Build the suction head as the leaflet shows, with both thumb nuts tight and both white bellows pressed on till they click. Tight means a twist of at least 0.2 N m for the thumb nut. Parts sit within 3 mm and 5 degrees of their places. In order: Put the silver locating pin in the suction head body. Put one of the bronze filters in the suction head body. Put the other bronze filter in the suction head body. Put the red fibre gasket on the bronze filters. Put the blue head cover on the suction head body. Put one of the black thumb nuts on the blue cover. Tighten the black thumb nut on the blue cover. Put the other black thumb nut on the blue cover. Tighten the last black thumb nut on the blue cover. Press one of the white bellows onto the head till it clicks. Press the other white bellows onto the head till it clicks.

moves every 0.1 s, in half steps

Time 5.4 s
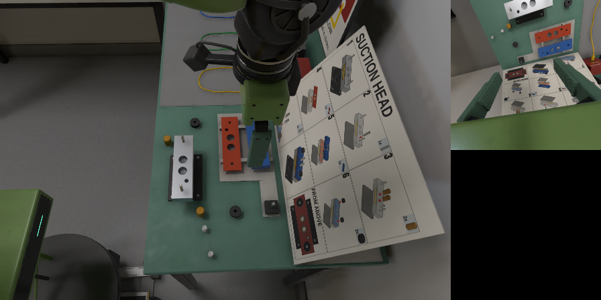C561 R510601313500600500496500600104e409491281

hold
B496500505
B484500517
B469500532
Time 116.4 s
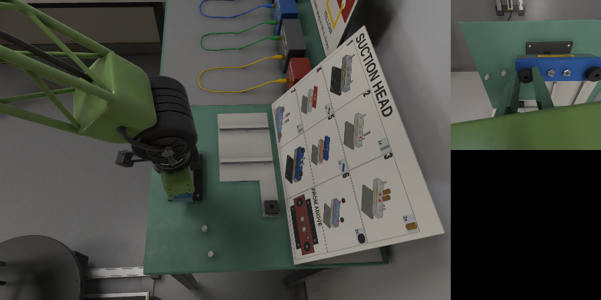C561 R478649308500600500480500598024e399503287

R500498500500580500500
R500498500500580500500
R500498500500578500500
R500498500500578500500
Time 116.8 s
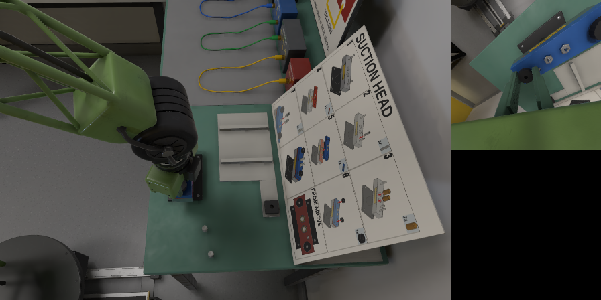C561 R478649308500600500540500592024e399503287

R500498500500580500500
R500498500500580500500
R500500500500578500500
R499498498500578500500
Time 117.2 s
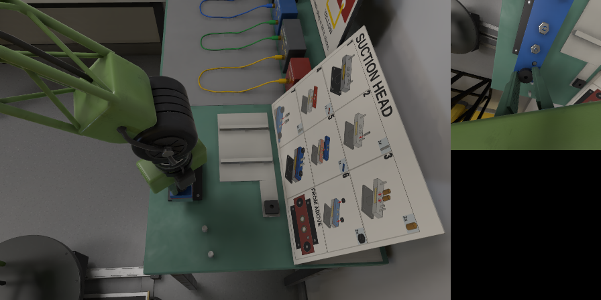C561 R478649308500600500585500552024e399503287

R499498498500580500500
R499498498500580500500
R500500500500578500500
R500500500500578500500
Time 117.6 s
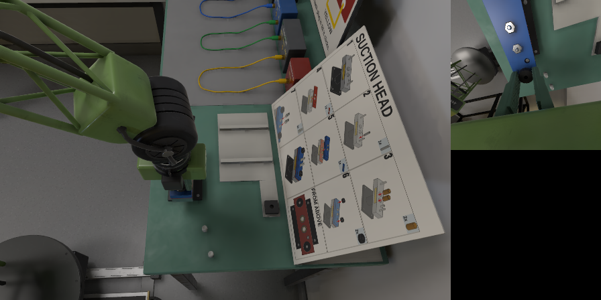C561 R478649308500600500600500494024e399503287

R499498498500580500500
R499498498500580500500
R499500498500578500500
R499500498500578500500
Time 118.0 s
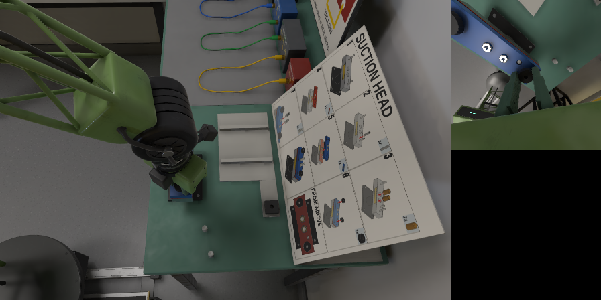C561 R478649308500600500578500438024e399503287

R499498498500580500500
R499498498500562500500
R499498498500528500500
hold
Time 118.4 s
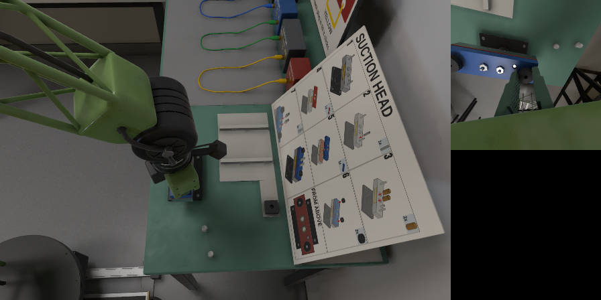C561 R478649308500600500545500411024e399503287

hold
R499498498500500500510
R499498498500500500508
hold
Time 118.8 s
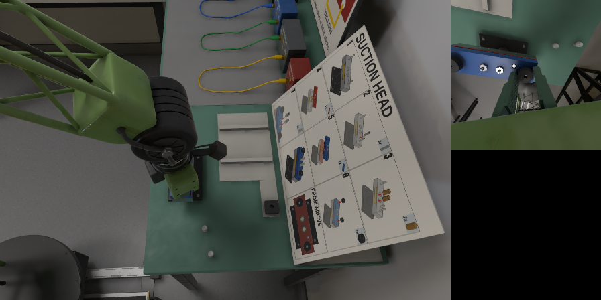C561 R478649307500600500545500410029e399503287

hold
R501502502500494500500
R500500500500464500500
R500500500500434500500
